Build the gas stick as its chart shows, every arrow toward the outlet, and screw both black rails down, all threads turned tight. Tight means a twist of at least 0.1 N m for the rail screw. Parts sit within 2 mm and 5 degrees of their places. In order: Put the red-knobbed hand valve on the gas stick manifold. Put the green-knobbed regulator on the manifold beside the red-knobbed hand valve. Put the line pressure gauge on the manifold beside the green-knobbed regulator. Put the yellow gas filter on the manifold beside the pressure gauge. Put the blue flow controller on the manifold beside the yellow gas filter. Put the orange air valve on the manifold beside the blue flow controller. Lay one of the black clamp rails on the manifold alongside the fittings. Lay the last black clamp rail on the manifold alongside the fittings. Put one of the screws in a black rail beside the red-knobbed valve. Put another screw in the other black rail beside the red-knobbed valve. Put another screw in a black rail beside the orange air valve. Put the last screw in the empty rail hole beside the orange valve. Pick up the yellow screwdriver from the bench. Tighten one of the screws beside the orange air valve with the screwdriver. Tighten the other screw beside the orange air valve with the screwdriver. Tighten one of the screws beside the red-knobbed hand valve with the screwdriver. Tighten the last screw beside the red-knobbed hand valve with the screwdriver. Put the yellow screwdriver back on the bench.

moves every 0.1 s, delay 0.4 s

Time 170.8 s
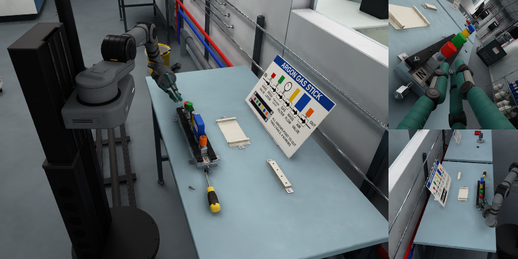C536 R481691565541515410506401486013e445627604

hold
R501503499500500501500
R500506499499500502500
R500506500
R500504501
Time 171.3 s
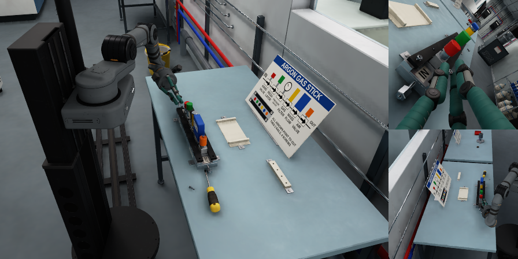C536 R481693565541516410507401485013e446628604

hold
R500501500
R500501500
hold
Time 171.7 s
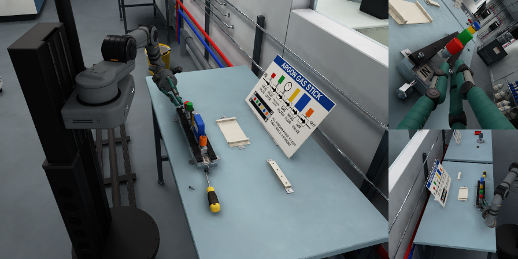C536 R482694564540516410508401486013e446630603

hold
hold
hold
R500501500
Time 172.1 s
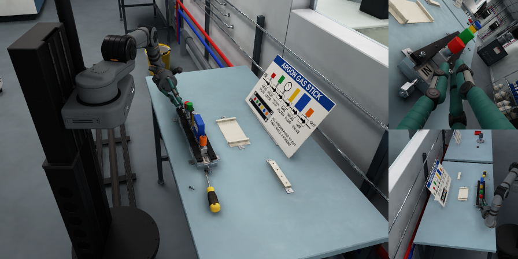C536 R482695564540516410509401486013e446631603

hold
R499501500
R499502500
R500502500
R501502500
R500504500
R500505500
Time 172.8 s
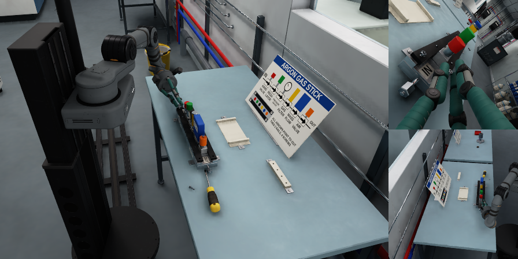C536 R481695564540516410509401486013e446631603

R500505500
hold
hold
hold
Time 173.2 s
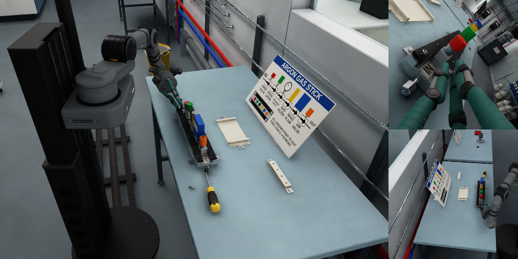C536 R481697564540516410508401486013e445633603

R500500501500500500510
R500500500500500500509
R500500500
hold
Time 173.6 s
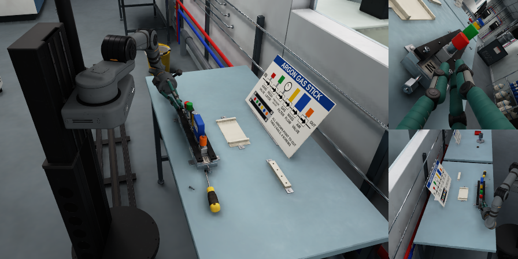C536 R481698564540516410508401486013e445634603

hold
hold
R498491506
R497480511
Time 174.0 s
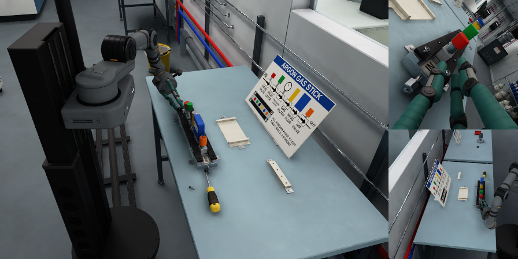C536 R481698564540516410509401486022e445634603

R501465509501500499500
R508454501504501497500
R518452489512503491500
R525458478520506484500
R529470468528511479500
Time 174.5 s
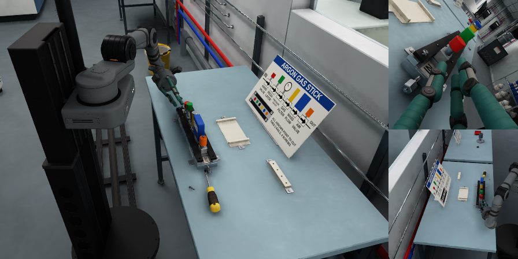C536 R481694567540516410509401486022e445631604

R532481461533515475500
R533487457535519474500
R532489455536523476500
R529491453535526478500
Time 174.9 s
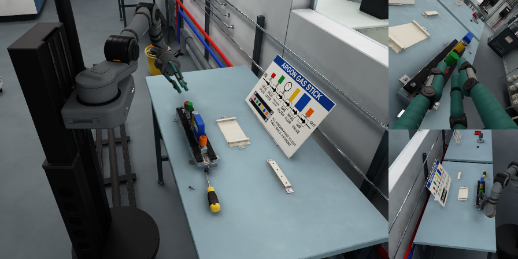C536 R488674563540528412495405468022e451602600

R525492452534528480500e519452424
R520493450531530483500e511460421
R515495449529530487520e504469420
R511497447526530490500
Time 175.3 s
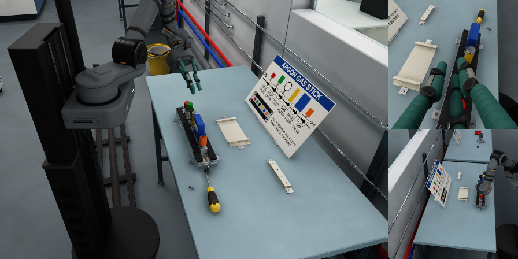C536 R501668545533558425451443434022e465572576

R506498447523528492500
R502500458516521494500
R498501471510514497500
R497501478507512499500e499497473
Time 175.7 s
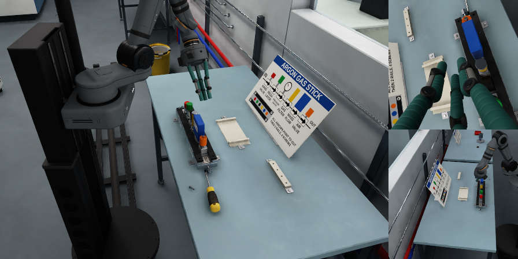C536 R510665523523582447414491449023e470554541

R498501478507511499500e502498465
R496503472508512500500e502499454
R491505463510514500500e498500445
R487506457511516500500e493500443
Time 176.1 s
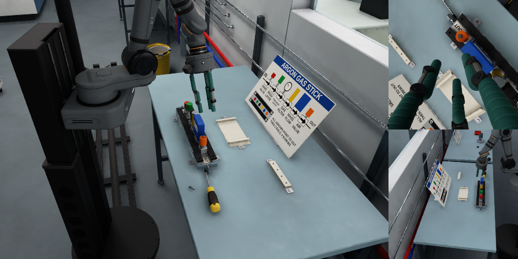C536 R511665505516592465402510481042e467549517

R484507452512518501500e490500446
R483508449512519501500e489501448
R482509448511518502500e491502450
R482512449511518502500e495505452
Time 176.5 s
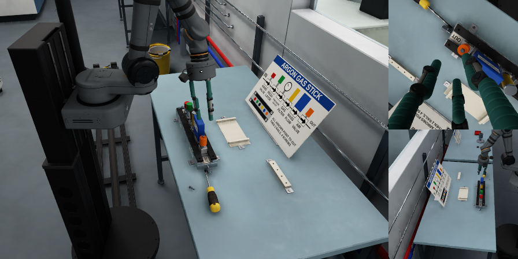C536 R509666492511596473401512502042e467548498

R483520453509517503500e503510455
R485530458507515503500e511517458
R488541470505510502500e520524466
R491548481503505500500e528531475
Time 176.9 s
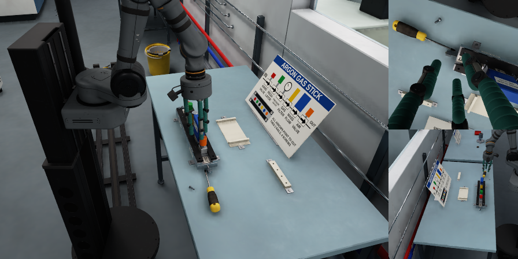C536 R501670471505599488405508531042e462549475

R494548490e532530485
R496543495e527530491
R498532498e514526494
R498520499e507517497
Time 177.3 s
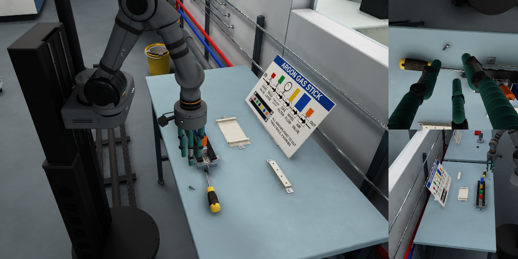C536 R494683453499600499414500551042e467556458

R498509499e504509498
Re500503499
hold
hold
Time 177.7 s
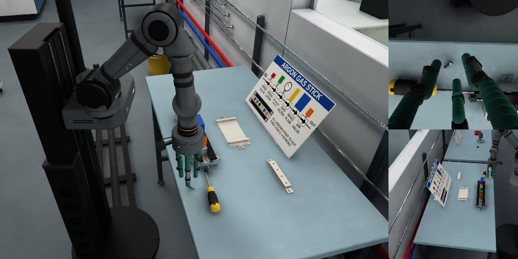C536 R492701450499600500415499552042e478570452

R500500500
hold
R500503501500498501482
R498507502500494501500
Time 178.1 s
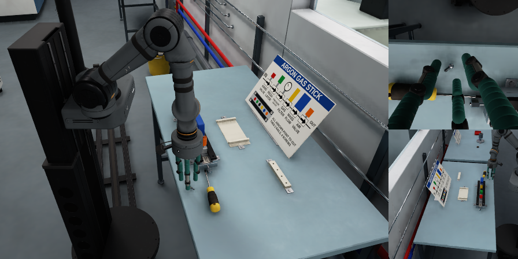C536 R492704450500600500415500552042e479572452

R498510501499493500500e498509501
R499510500e497511501
R499507500500499499500e500507500
hold
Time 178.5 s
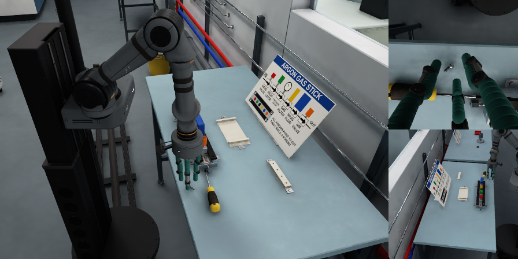C536 R492704450499600500414499551042e480572452

R501501501500499500500
hold
hold
R500501499
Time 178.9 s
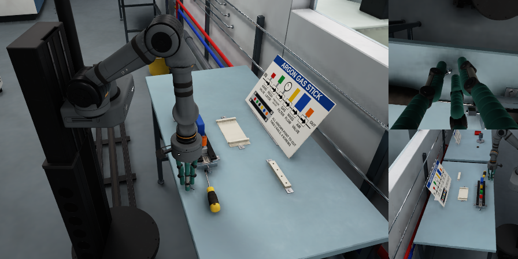C536 R491708451500600499411500546024e480576452

R500503499
R500504500
R500504500
R500504500
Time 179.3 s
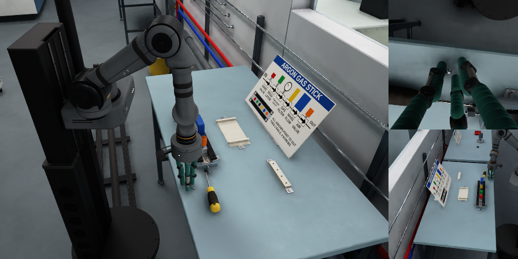C536 R491708451500600500411500545024e480576452

R500500500
hold
hold
hold
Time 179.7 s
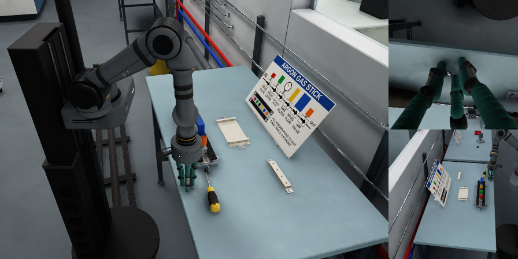C536 R491710451500600500411500545024e480577452

hold
hold
hold
hold
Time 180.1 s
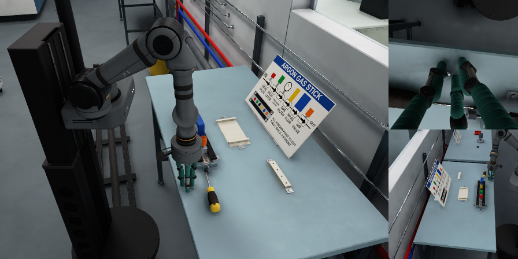C536 R491710451500600500411500545024e480577452

R500500500500500500486
hold
hold
hold
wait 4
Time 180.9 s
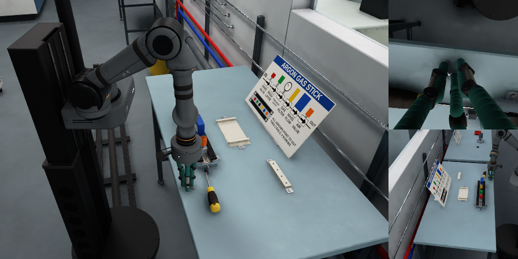C536 R491710451500600500411500545014e480577452

R500491500
R499482500
R499477500e484482501
R500478500e482482502
R499486500
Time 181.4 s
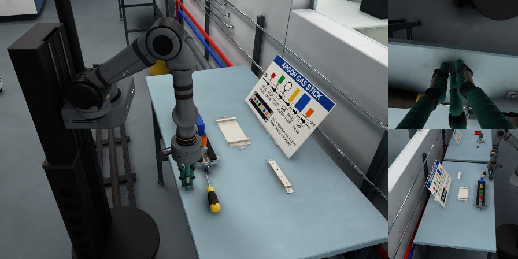C536 R491710451500600500411500545013e480577452

hold
hold
hold
hold
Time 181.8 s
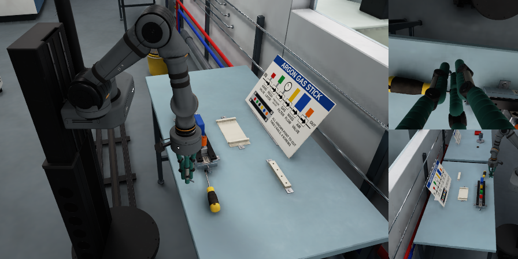C536 R491700451500600499411500545013e474570453

hold
hold
hold
B501499500
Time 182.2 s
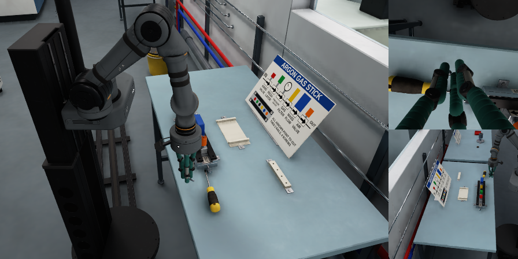C536 R491700451500600499411500545013e473569453

B501497500
B501495500
B502494500
B502493500
B502492500
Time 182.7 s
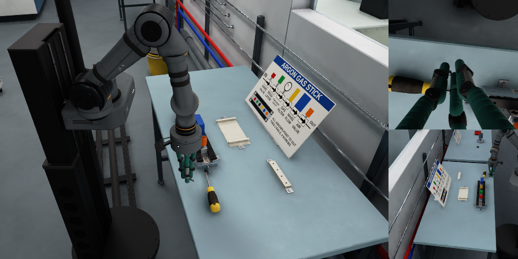C536 R491700450500600499411500545013e474569453

B502491500
B502491500
B503491500
B503490500
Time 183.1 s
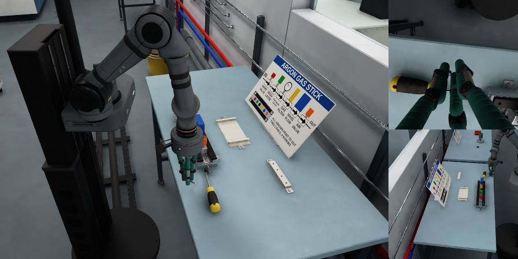C536 R492700448500600499411500545013e474569450

B502490500
B502491500
B503492500
B503492500
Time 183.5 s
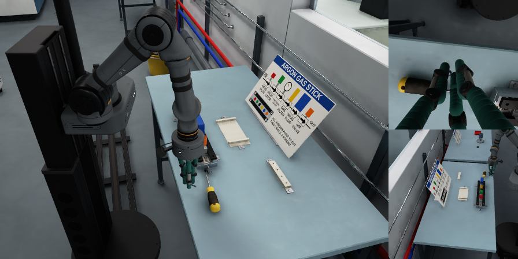C536 R493700443500600499411500545013e475569446

B501493500
B501495500
B502496500
R501500501
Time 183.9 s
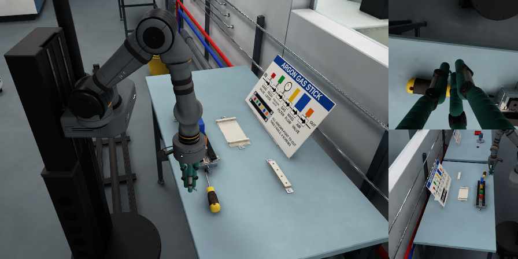C536 R494700439500600499411500545013e476569442

B500499500
B500499500
B501497500
B501494500
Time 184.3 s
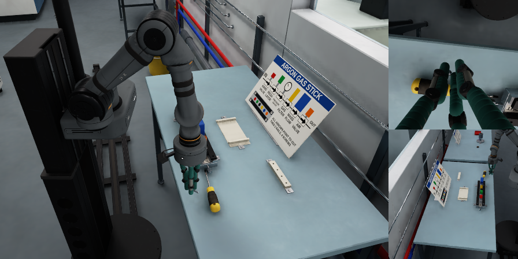C536 R495700437500600499411500545013e477569440

B502492500
B503492500
B502492500
B502492500
